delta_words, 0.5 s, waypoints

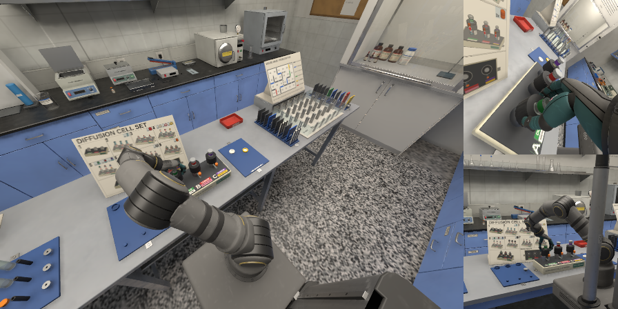R -255 574 414, 0 100 0, 84 0 55, 45, tips 19 11 105, 17 69 105, 3 68 105. Base. Camera 697, 0 73 68, 100 0 0

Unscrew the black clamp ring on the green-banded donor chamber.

R right 1 away 1 ccw 68 close 15t493531491i500478496m501489498 B500500500
